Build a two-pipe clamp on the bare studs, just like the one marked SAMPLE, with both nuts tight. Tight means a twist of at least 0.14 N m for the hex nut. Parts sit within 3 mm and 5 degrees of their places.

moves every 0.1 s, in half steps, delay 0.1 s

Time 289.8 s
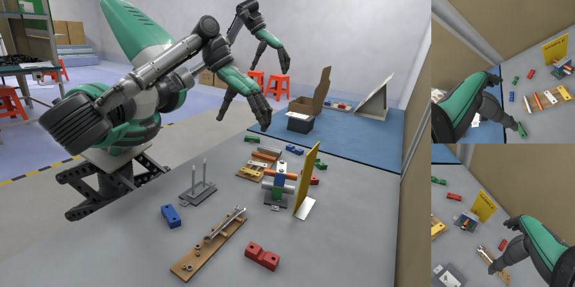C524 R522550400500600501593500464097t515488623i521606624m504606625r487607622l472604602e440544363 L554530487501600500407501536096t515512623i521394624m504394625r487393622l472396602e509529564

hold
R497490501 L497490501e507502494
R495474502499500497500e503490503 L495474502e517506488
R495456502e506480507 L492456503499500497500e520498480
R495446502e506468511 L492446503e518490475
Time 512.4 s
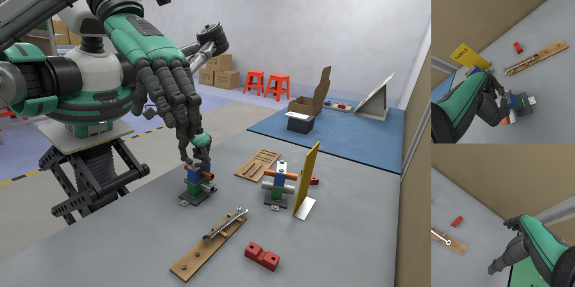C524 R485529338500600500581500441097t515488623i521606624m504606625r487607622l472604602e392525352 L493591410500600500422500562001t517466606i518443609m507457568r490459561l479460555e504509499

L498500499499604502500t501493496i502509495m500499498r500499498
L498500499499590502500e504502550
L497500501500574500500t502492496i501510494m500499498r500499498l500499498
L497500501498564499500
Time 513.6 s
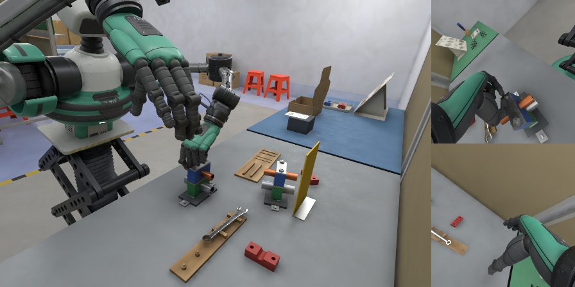C524 R485529338500600500581500441097t515488623i521606624m504606625r487607622l472604602e392525352 L492591409501600499581500558002t517466607i518443609m507455563r490457556l478458552e511536503

L497502501500612500500e480516399
L497502501500614500500
L498502504501614498500e463500398
L498502504501612498500
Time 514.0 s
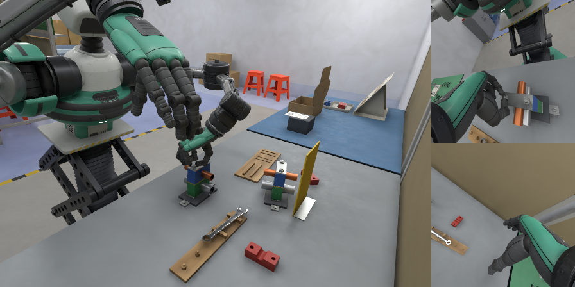C524 R485529338500600500581500441097t515488623i521606624m504606625r487607622l472604602e392525352 L492591409500600498597500477002t517466607i518443609m507455563r490457556l478458552e505538482

L498502504501612498500e457492419
L498502504501612498500
L499502502501598498500e467472452
L499502502501578498500
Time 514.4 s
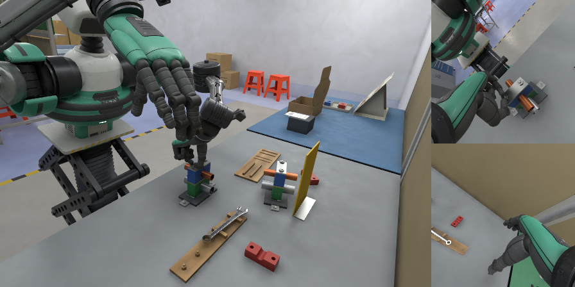C524 R485529338500600500581500441097t515488623i521606624m504606625r487607622l472604602e392525352 L491591409499600499551499414003t518466607i518443609m507455563r490457556l478458552e497535468

L499502502501548498500e487480485
L500502500501520498500
hold
hold
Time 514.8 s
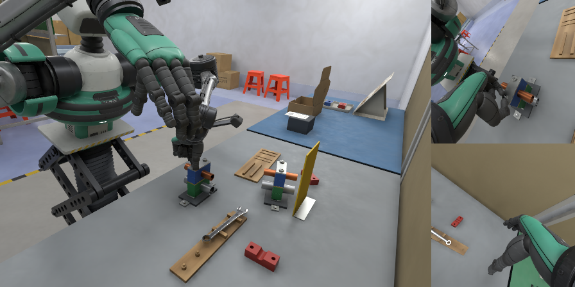C524 R485529338500600500581500441097t515488623i521606624m504606625r487607622l472604602e392525352 L491591410499600499531499405003t518466607i518443609m507455563r490457556l478458552e496533466

L500502500499496497500t500494497i501506497
L500502500499494497500t500499500i500501500
L501502498500486500500t500501500i500499500
L501502498500472500500t500502500i500498500
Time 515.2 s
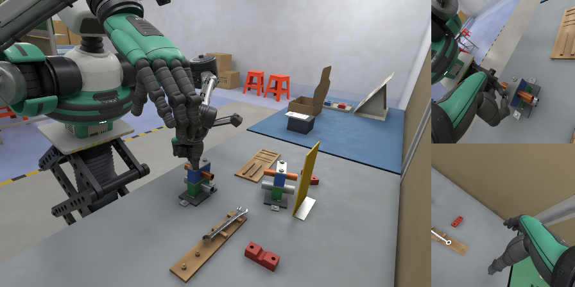C524 R485529338500600500581500441097t515488623i521606624m504606625r487607622l472604602e392525352 L491591410500600499536499407003t518467607i518443608m507455563r490457556l478458552e496533466

L501502498499448497500t500503500i499497500
L503500499499426497500t500503500i499497500e521506527
L503498499500408500500t500505500i499493500m500501503r500501502l500501502
L503498499499396502500t500503500m500502507r500503504l500501503e538504561
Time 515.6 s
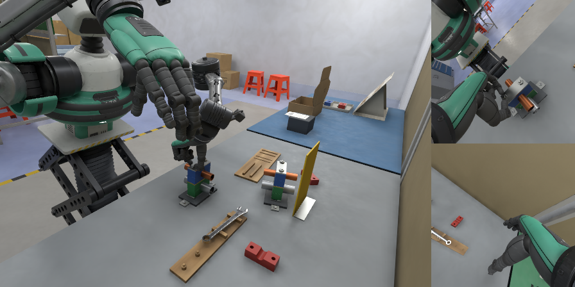C524 R485529338500600500581500441097t515488623i521606624m504606625r487607622l472604602e392525352 L491592409501600499577499437009t518471607i518438609m507455564r490457557l478458552e500535472

L503498499499390502500t500501500i500496499m500502507r500502506l501502505
L504496500500388500500m500500506l500501503e541498593
L504498502500390500500m499500504
L504498502497390501500m499500503r500500502l500500502e528484607
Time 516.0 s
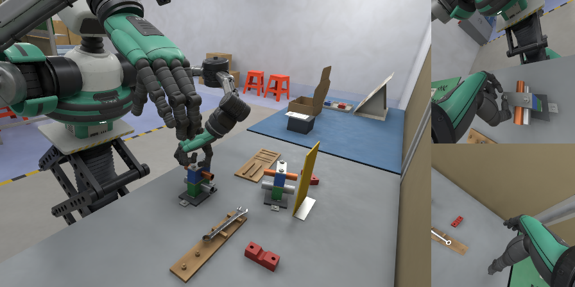C524 R485529338500600500581500441097t515488623i521606624m504606625r487607622l472604602e392525352 L492591409501600500599499514012t518472607i518434608m506456572r490459562l478460556e508535490

L504500502497390501500m500500502r500500502
L504498502497392501500r500500502e509466592
L501498503497400501500r500500502l501500501
L499496502498410499500e491438549
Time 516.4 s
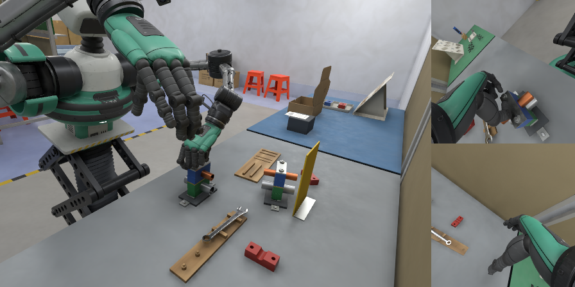C524 R485529338500600500581500441097t515488623i521606624m504606625r487607622l472604602e392525352 L493591409500600500559500581012t518472607i518434608m506456574r490460565l478460558e510528509

L499498502500420500500l500501501e485422524
L499496502499430502500l500501501
L499498502497438501500e471418491
L501500503500440500500e471428482
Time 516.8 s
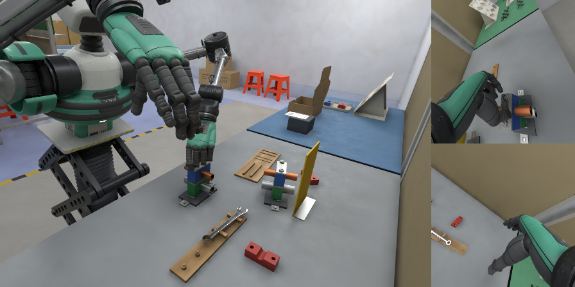C524 R485529338500600500581500441097t515488623i521606624m504606625r487607622l472604602e392525352 L493591409500600499510501600012t518472607i518434608m506456574r490460566l478461559e506511511

L501500503502438501500e484466486
L499498502500436500500e502506495
L499498502500434500500e515536491
L502498501500424500500e513530477
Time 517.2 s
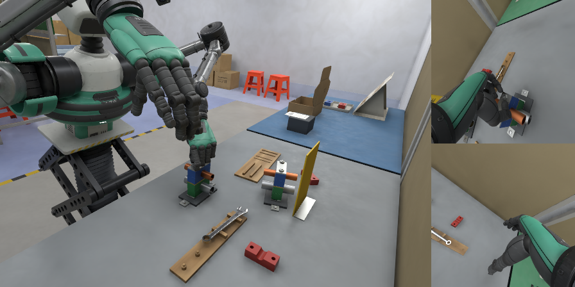C524 R485529338500600500581500441097t515488623i521606624m504606625r487607622l472604602e392525352 L493592410500600500469500595012t518472607i518434608m506456574r490460566l478461559e504508510

L500498500500408500500
L496498498500396500500
L494498499501390498500e476488402
L495502502503390499500
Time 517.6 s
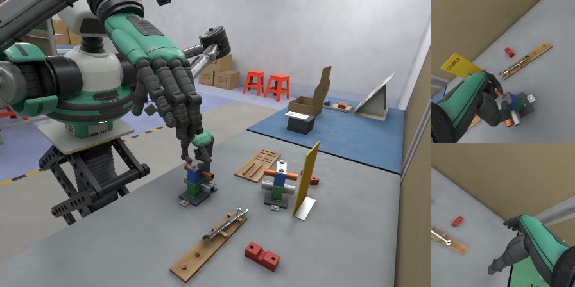C524 R485529338500600500581500441097t515488623i521606624m504606625r487607622l472604602e392525352 L493591410499600499410500543012t518472607i518434608m506456574r490460566l478461559e504511494

L496502500502390501500e470508405
L496502500502390501500
L495500502502390501500e467518422
L493502501502398501500e467512432
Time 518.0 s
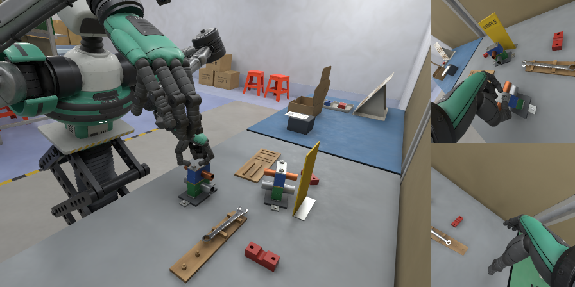C524 R485529338500600500581500441097t515488623i521606624m504606625r487607622l472604602e392525352 L492592410500600498404499473012t518472607i518434608m506456574r490460566l478461559e499513480

L494500499502414501500
L496500498502440501500
L500498500502472501500
hold
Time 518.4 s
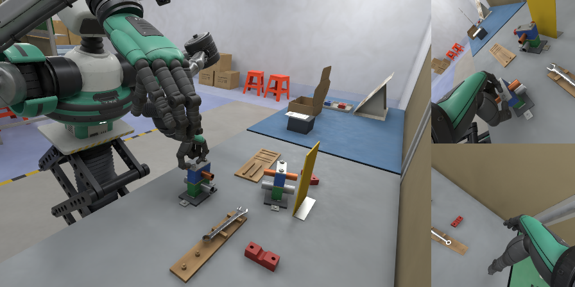C524 R485529338500600500581500441097t515488623i521606624m504606625r487607622l472604602e392525352 L491592410500600499433500426012t518472607i518434608m506456574r490460566l478461559e494517469

hold
hold
L501500498t500495500i500505500
hold
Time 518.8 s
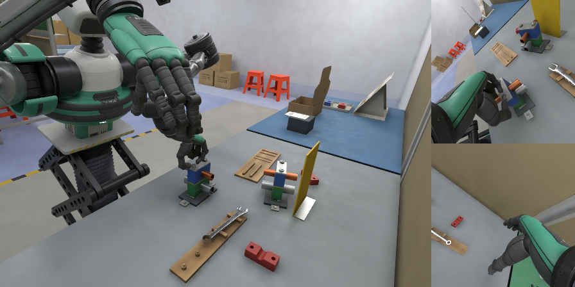C524 R485529338500600500581500441097t515488623i521606624m504606625r487607622l472604602e392525352 L491592410500600499433500426010t518471607i518435608m506456574r490460566l478461559e494517469

L500500500497502501500i501505500
L500500500497506501500t500498500i501505500
L502498501500512500500i501505500
L501498503501522498500t500498500i500502500
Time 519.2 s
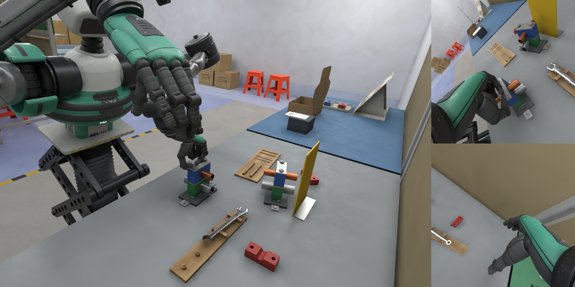C524 R485529338500600500581500441097t515488623i521606624m504606625r487607622l472604602e392525352 L492592410500600499430499429002t518466607i519441608m506456574r490460566l478461559e494517470

L500500500500540500500t500497500i500499500e504482515
L500500500500558500500t500498498i500503498
L502500501500578500500i501505498m500500498r500500498l500500498
L502502501500594500500t500498498i501506498m500500497r500500497e524476559
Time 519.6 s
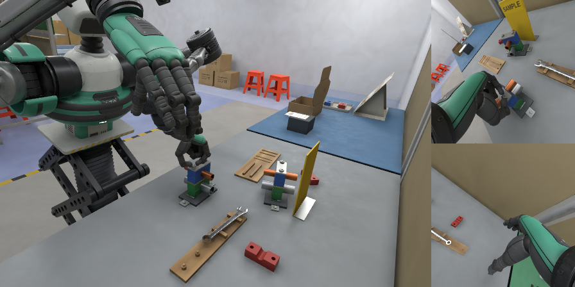C524 R485529338500600500581500441097t515488623i521606624m504606625r487607622l472604602e392525352 L492592410500600499406499465002t518466606i518441608m506456574r490460565l478461559e497513476

L502500501500604500500t500497498m500500497l501500497
L503500499500610500500t501496498i501506498m500500497r500500497e529484586
L501500498500612500500t500495497m500500497l501499498
L500500500500612500500t501494497i501507497m500500497r500500497l500499498e527506596
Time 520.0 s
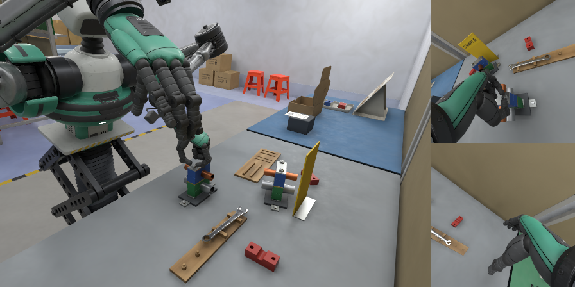C524 R485529338500600500581500441097t515488623i521606624m504606625r487607622l472604602e393525352 L493592410500600500410500544003t518467606i519442608m507456569r490460562l479461556e503510493

L500502500500610500500i501508496m500500497r500499498l500499498
L500502500499606502500t501493497m500500497r500499498l500499498e515514579
L500502500499590502500e505502553
L500502500500574500500t501492496i502510495m500499498r499499498l500499498
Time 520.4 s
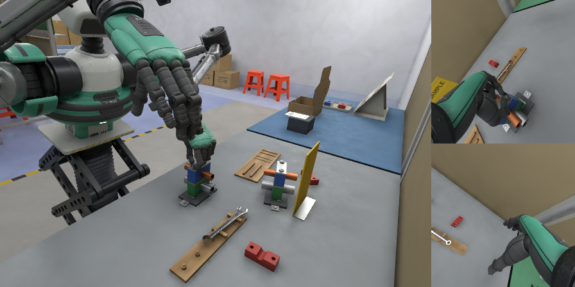C524 R485529338500600500581500441097t515488623i521606624m504606625r487607622l472604602e392525352 L493591410500600500467500594002t517466606i518442608m507456566r490459559l479459553e506511509

L500500500500566500500
L500500500499564502500e517548521
L500502500499566502500m500500498r500499498l500500499e525586518
L500502500500568500500e523594508
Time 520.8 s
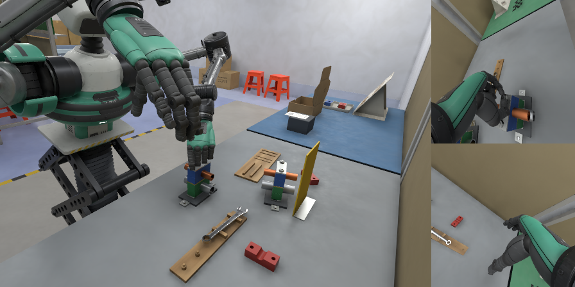C524 R485529338500600500581500441097t515488623i521606624m504606625r487607622l472604602e392525352 L493591409500600500516500599003t517466607i519442608m507455564r490458557l478458552e509521514

L500502500500572500500
L500502500500582500500
L500502500502594501500
L500502500502604501500e497536424
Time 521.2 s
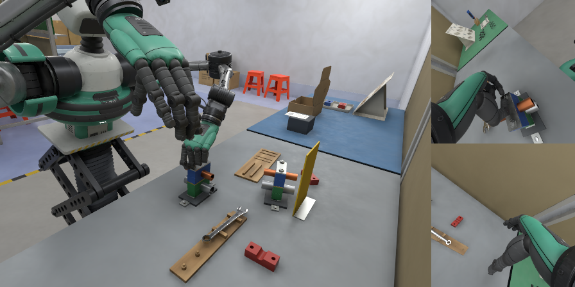C524 R485529338500600500581500441097t515488623i521606624m504606625r487607622l472604602e392525352 L492591409501600500563500578003t517466607i519442608m507455563r490457556l478459551e511532511

L499502502502610501500
L497502501502612501500e479516396
L497502501502612501500
L499502502500614500500e463500398
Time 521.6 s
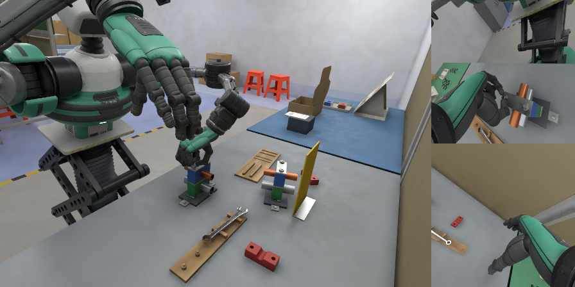C524 R485529338500600500581500441097t515488623i521606624m504606625r487607622l472604602e392525352 L492591409501600499600499497003t517466607i519442608m507455563r490457556l478459551e507539487

L499502502502614501500
L499502502503612499500e456492418
L499502502501610498500
L499502502501598498500e467472452
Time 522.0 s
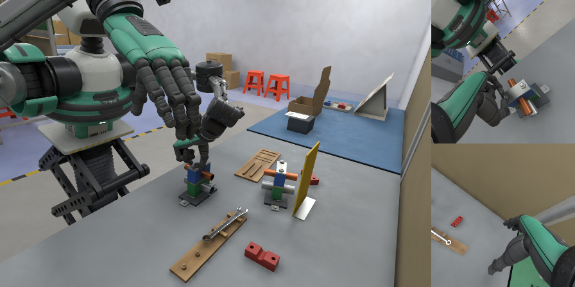C524 R485529338500600500581500441097t515488623i521606624m504606625r487607622l472604602e392525352 L491592409500600497564498423003t517466607i519442608m507455563r490457556l478459551e499537470

L499502502503578497500
L500502500503546497500
Le493492492
hold
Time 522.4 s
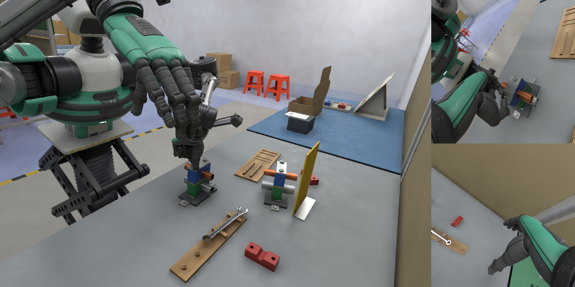C524 R485529338500600500581500441097t515488623i521606624m504606625r487607622l472604602e392525352 L491592410500600498532498405003t517467606i519442608m507455563r490457556l478459551e496533466

Lt502491495
Lt502493496i501508496
Lt501497499i500503499
L500502500500496500500t500501500i500499500
L500502500500486500500t500502500
L501502498501474498500t500503500i500498500
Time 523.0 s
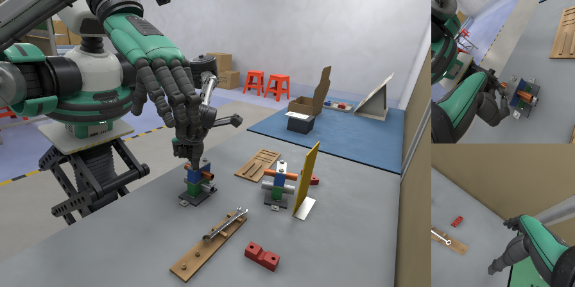C524 R485529338500600500581500441097t515488623i521606624m504606625r487607622l472604602e392525352 L491592410500600498534498406003t517467606i519442608m507455563r490457556l478459551e496533467

L501500498501450498500t500503500i500497500
L501498498500428500500t500505500i500493500m500500501r500500501l500500501e518508523
L501498498500410500500t500502500i499494500m500501505r500501502
L503498499500396500500i499497500m500502507r500502506l501502505e537504559
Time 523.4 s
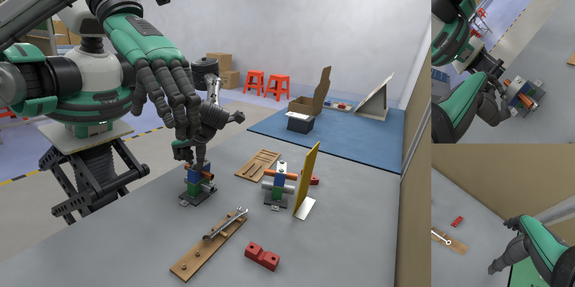C524 R485529338500600500581500441097t515488623i521606624m504606625r487607622l472604602e392525352 L491592409501600499570498429011t517472606i519436608m507456563r490458557l478459552e500535472

L502498501499390502500m500501507r500501504l500501503
L504496502499390502500i499500500m500500506l501502504e541498593
L504498502499390502500r500500502l501502503
L502498501499390502500l501501503e528486598
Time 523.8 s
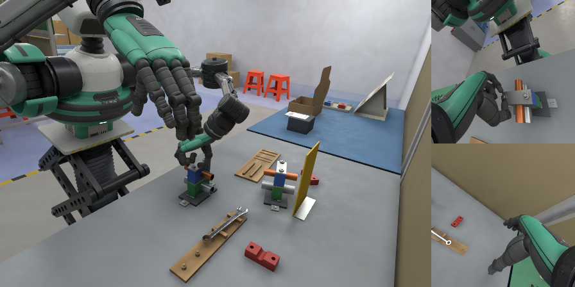C524 R485529338500600500581500441097t515488623i521606624m504606625r487607622l472604602e392525352 L492592409501600500600499502011t517472606i518435608m507457572r490459561l478461556e508535490

L502500501499390502500m500500501r500500502
L504498502500392500500r500500502e510468590
L501498503498400499500r500500502l500500501
L499496502497410501500e492438556
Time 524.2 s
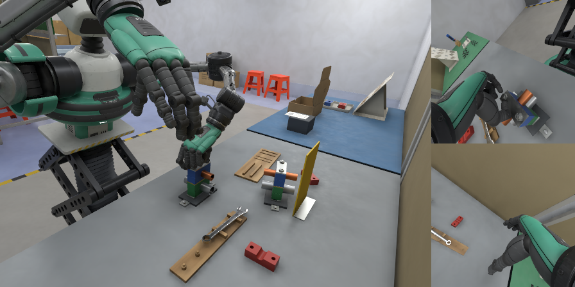C524 R485529338500600500581500441097t515488623i521606624m504606625r487607622l472604602e392525352 L493592409501600501567499574011t517472606i517434608m507457574r490459564l479461559e510529509

L499498502497420501500r500501501
L501498503500430500500r500501501e479422508
L499498502500438500500
L499498502500440500500e478442490
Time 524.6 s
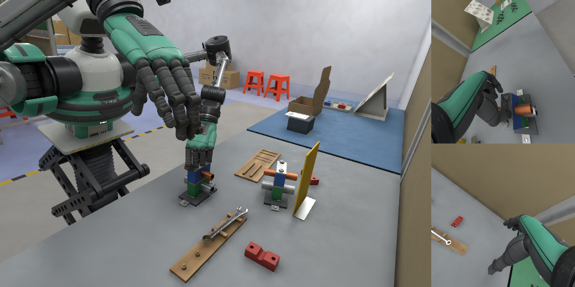C524 R485529338500600500581500441097t515488623i521606624m504606625r487607622l472604602e392525352 L493592409500600500522500598011t517472606i517434608m507457574r490460566l479461559e508517512

L498500504500438500500e492480494
L499500502500432500500e506514496
L502498501500428500500e514532493
L502498501500420500500
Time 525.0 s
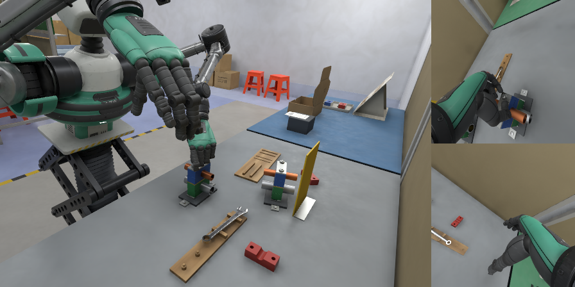C524 R485529338500600500581500441097t515488623i521606624m504606625r487607622l472604602e392525352 L493592410500600500469500595011t517472606i517434608m507457574r490460566l479461559e506513510

L500498500500406500500
L498500499500394500500e486490415
L496500500500390500500
L494500499502390501500e473498400
